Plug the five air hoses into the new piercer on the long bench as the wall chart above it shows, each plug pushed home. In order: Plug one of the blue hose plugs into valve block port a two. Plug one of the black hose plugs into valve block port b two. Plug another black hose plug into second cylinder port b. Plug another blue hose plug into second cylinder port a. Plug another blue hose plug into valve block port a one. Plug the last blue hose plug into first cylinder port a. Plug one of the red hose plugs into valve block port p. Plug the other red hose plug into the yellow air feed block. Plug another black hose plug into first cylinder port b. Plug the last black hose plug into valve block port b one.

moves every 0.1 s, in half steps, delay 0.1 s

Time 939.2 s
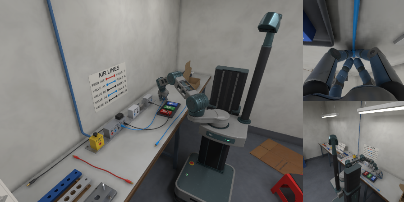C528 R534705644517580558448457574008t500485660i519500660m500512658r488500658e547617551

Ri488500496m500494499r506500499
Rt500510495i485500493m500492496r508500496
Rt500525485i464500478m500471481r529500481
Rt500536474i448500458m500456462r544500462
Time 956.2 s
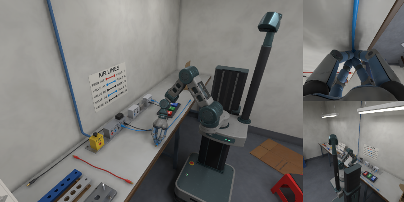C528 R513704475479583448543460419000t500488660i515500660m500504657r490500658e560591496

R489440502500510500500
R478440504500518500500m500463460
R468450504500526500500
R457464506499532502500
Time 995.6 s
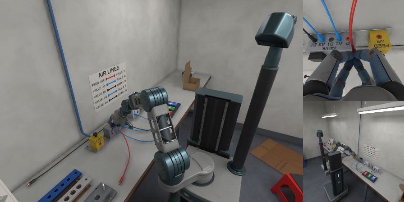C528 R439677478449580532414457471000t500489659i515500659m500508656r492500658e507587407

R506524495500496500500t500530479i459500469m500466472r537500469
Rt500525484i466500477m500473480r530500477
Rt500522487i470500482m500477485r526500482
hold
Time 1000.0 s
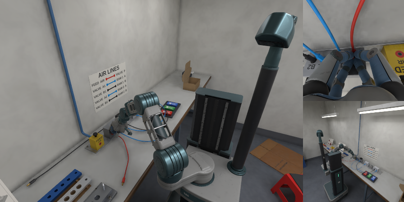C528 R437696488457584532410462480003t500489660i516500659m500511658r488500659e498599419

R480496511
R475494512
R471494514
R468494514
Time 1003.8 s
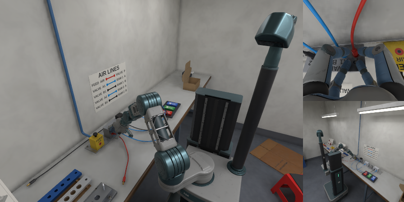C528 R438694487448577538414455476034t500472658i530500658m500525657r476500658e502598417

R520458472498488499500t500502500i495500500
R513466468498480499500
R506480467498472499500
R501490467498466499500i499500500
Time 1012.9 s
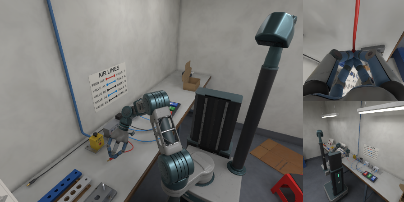C528 R448685424462584461508461408001t500487660i514500660m500508658r492500658e509592408

R478492541500540500500
R480494542502538501500
R482496543502538501500
R483496544501538498500
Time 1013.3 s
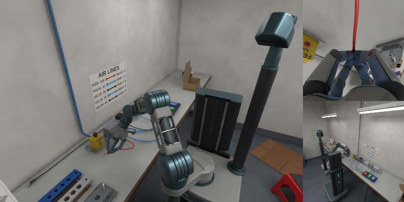C528 R443683434452584474482461410001t500487660i514500660m500508658r492500658e510591407

R485496546501540498500
R485496546500540500500
R488498545502538501500
R489500546503538500500
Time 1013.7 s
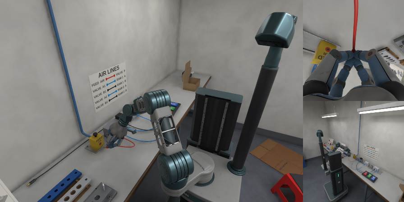C528 R440683444447584488457461419001t500487660i514500660m500508658r492500658e510590406

R492500546501538498500
R494498547500540500500
R494500547500540500500
R495500545501538498500
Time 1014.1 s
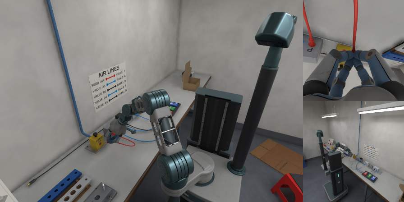C528 R438683454446584504435461434001t500487660i514500660m500508658r492500658e509590405

R497500547501538498500
R497500547502538501500
R497502542502536501500
R498502538501532498500
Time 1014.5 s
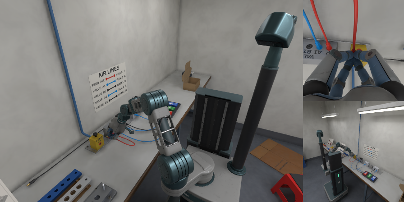C528 R437683464449584518420461454001t500487660i514500660m500508658r492500658e507590405

R498500530501526498500
R499500522500518500500
R499498512500510500500t500539471i449500453m500454456r546500456
Rt500534476i454500462m500460465r541500465
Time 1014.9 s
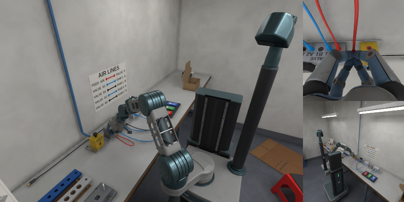C528 R437683470453584526413462468001t500487660i514500660m500508658r492500658e505591405

Rt500529481i460500471m500466473r535500473
R501500498t500524486i467500479m500473481r527500481
Ri468500480m500473482r527500482
hold
Rt500523487m500481487r520500487
Rm500509500r491500500
hold
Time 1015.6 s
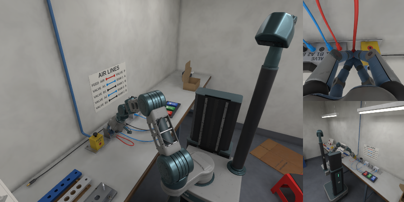C528 R437683471454585527413462469002t500487660i514500660m500508658r491500658e505591405

Rm500508500r492500500
hold
hold
hold
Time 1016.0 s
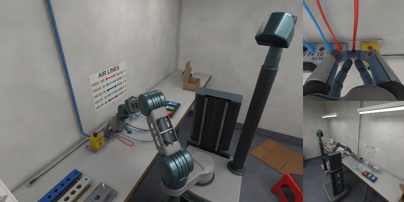C528 R437683471454585527413462469012t500487660i514500660m500518658r482500658e505591405

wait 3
R490514486502500501500
R482528470502498501500
R476538458502498501500
R473542454502498501500
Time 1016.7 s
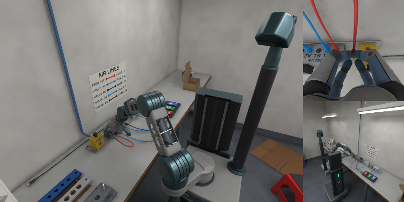C528 R435686468453584527413462468012t500487660i514500660m500518658r482500658e504592404

R472542456503498502500
R472536463
R474524482500500503500
R476516495
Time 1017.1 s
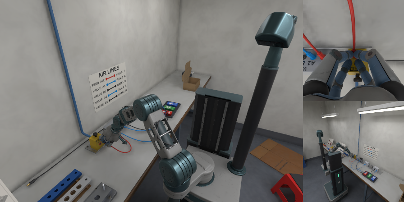C528 R429694459452583528414461467012t500487660i514500660m500518658r482500658e500595401

R482508505
R485502507
R488498506
R488498506
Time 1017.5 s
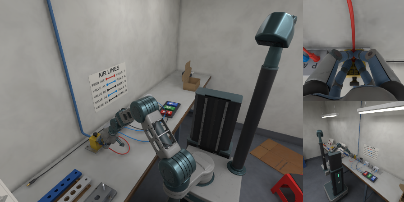C528 R425696459451583528414460467012t500487660i514500660m500518658r482500658e497597403

R490500507
R488498506
R488498506
hold
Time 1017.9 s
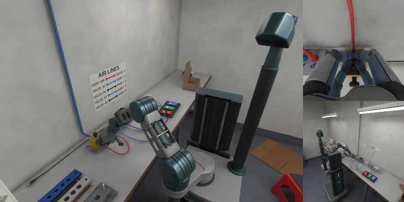C528 R424696460452583527414461467012t500487660i514500660m500518658r482500658e496598403

hold
hold
hold
Rm500492500r509500500
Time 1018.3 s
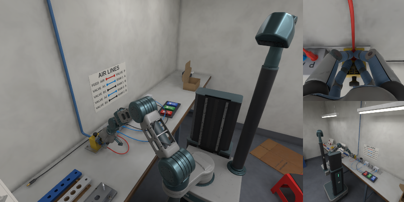C528 R423696460452583527414461467012t500487660i514500660m500518658r482500658e495598404

hold
Rr507500499
hold
hold
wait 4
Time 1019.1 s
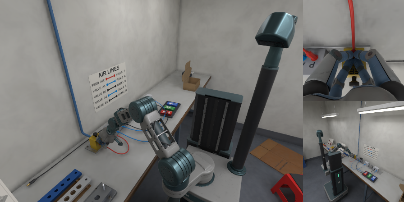C528 R423696460452583527414461467006t500487660i514500660m500512659r488500658e495598404

R488498506
R480496511
R475494514
R471494516
R468494517
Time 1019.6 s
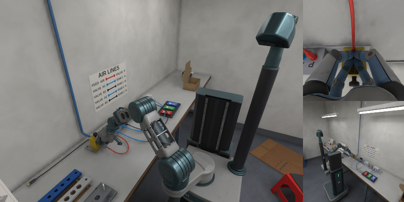C528 R422696461453584527414461468006t500487660i514500660m500512659r488500658e494598404

R472496515
R472496515m500498499
R471496516m500497499r504500499
Rr505500499
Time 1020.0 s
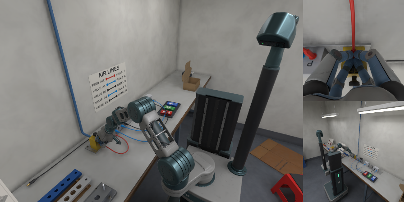C528 R421696461453585526413462468004t500487660i514500660m500510658r489500658e493599405

Rm500497498r506500499
R474496516r506500498
R474496516507500510500m500498499r502500499
R474496516510500514500
R474496516510500517500
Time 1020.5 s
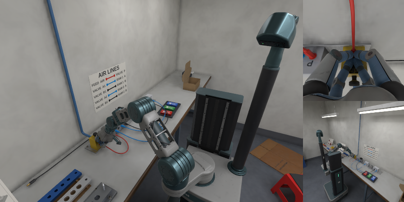C528 R421696461452584527414461467004t500487660i514500660m500510657r490500658e493599405

R474496516510500517500
R474496516510498517500
R474496516511498515500
R474496516508500513500
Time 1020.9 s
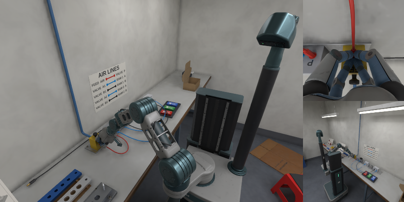C528 R421696461446579530417456466004t500487660i514500660m500510658r490500658e495599404

hold
hold
R483496510
R494498505
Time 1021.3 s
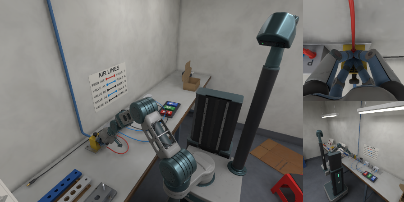C528 R421696461445578531418455465004t500487660i514500660m500510658r490500658e496599404

R502500501
R507500497
R507500497
hold
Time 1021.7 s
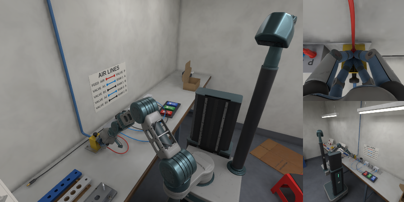C528 R421696461443575532419453465005t500487660i514500660m500511658r489500659e497599403

hold
R503500500t500512494i483500491m500499499r501500499
R500500500t500499500i499500500m500499500r501500500
Rt500498500i502500500m500502500r498500500
Rt500496500i504500500m500504500r496500500
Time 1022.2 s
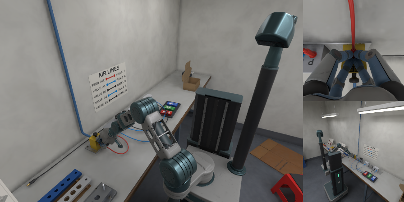C528 R421696461443575532419453465007t500486660i515500660m500512658r488500659e497599403

R507500497t500491498i509500498m500510499r490500499
R513496495t500484497i515500497m500516500r482500499
R519486491500498500500t500487497i514500496m500512500r487500499
R521474488t500496499i505500499r494500500
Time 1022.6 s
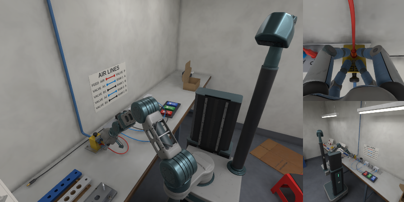C528 R423695460443575532419453464031t500473658i526500658m500523658r476500658e498598403

R523462485500498500500t500502500i499500500m500502500
R518452478500496500500i496500501
R500456461t500502500i497500500
R478466445
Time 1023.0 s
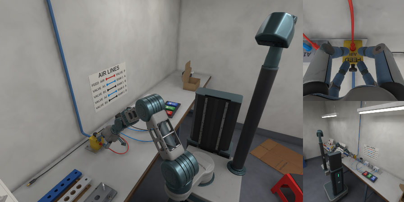C528 R427687456442575531420453463035t500473657i527500658m500527658r473500658e503592398

R446482442
R420494453502500501500
R402504472
R396510488
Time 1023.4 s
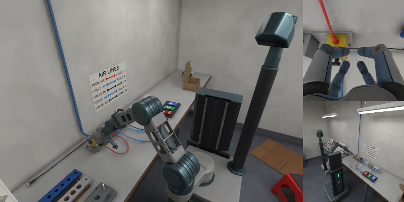C528 R414684445441575531420453462034t500474657i527500658m500527658r473500658e501591391

R397512501
R403514505e436552514
R412514507
R422512506
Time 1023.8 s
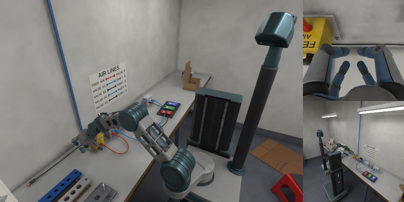C528 R393686445442575531420454462034t500474657i527500658m500527658r473500658e487600393

R433512509
R443510508500500503500
R454506507
R467504506
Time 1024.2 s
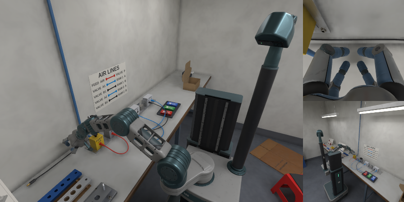C528 R379689447441575531420453462034t500474657i527500658m500527658r473500658e477609396

R480502503
hold
hold
hold
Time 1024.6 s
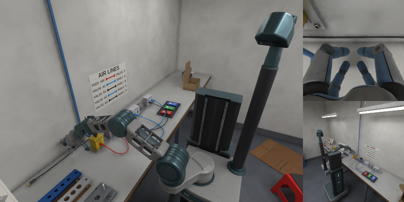C528 R376689447441575531420453462034t500474657i527500658m500527658r473500658e473612398

R493510503t500505500i495500500m500494500r506500500
R484518506
R479524509t500505500i495500500m500494499r506500499
R479524512t500505500i495500500m500494499r506500499
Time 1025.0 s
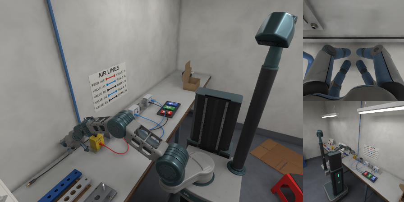C528 R373692448441575531420453462025t500478657i523500658m500522658r478500658e472614398

R480524511t500505500i495500500m500494500r506500500
R479524509t500505500i495500500
R481526509t500505500i495500500m500495500r505500500
R485530507t500505500i495500500m500495500r505500500
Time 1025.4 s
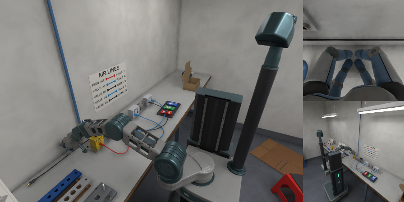C528 R369697450441575531420453462013t500484657i517500658m500516658r484500658e468619401

R489532505t500505500i495500500m500495500r505500500
R492532501t500505500i495500500m500495500r505500500
R497530500t500505500i494500500m500494500r506500500
R501526498t500506499i494500499m500494499r507500499
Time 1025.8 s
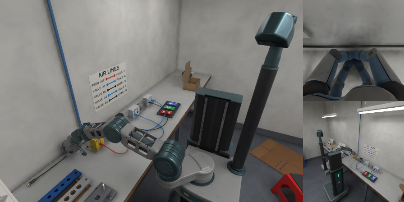C528 R367704451441575531420453462004t500489658i513500658m500512658r488500659e465625403

R506514495500498500500t500504499i496500498m500495498r505500498
R513506492501496498500t500507497i491500496m500491496r509500496
R518506488500494497500t500519489i474500484m500473483r527500483
R522504486498494496500t500531478i458500466m500457465r543500464
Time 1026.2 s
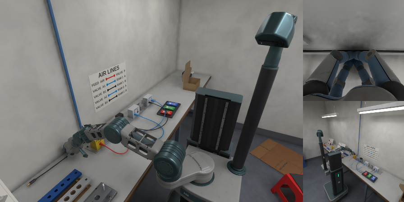C528 R368706450441574531421453460001t500490659i511500658m500510659r489500659e465625403

R525504486498494496500t500537470i451500451m500450450r550500449
R527502482498492496500i452500452r550500450
R529502479497490493500t500535471
R530502475497486493500m500452451r549500451
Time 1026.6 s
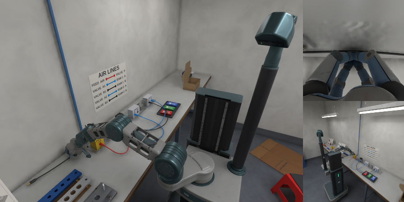C528 R373706447441576526422454457000t500492658i509500658m500508658r491500658e468622403

R531502473499480494500
R534502470499472494500
R534502465497466493500
R535502464497466493500
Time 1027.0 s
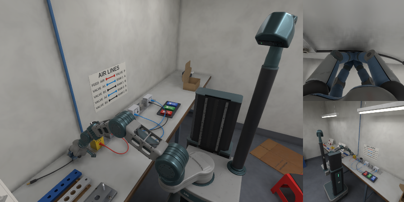C528 R380706441440579516428457445000t500492658i509500658m500508658r491500658e472616403

R536502459497468493500
R537502458499472494500
R539502459498476496500
R540502460500480497500
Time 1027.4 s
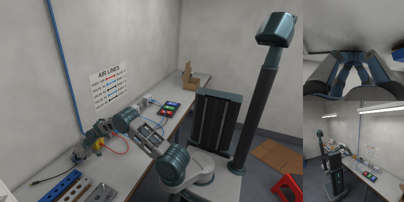C528 R388707432441581503440459431000t500492658i509500658m500508658r491500658e477612404

R539502462500484497500e525484486
R539502466500488497500e522488486
R538502471
R536502474
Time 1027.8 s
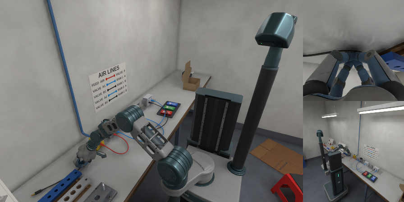C528 R396707425442582497447460425000t500492658i509500658m500508658r491500658e481608402

R535502475
R534502480
R532502483
R526502484
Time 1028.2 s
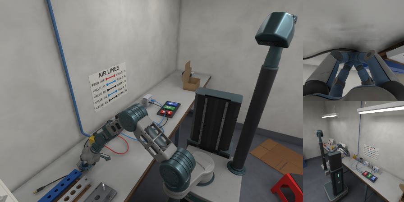C528 R403707420442582497447460425000t500492658i509500658m500508658r491500658e486605398

R523502485
R521502488
R513500492
hold
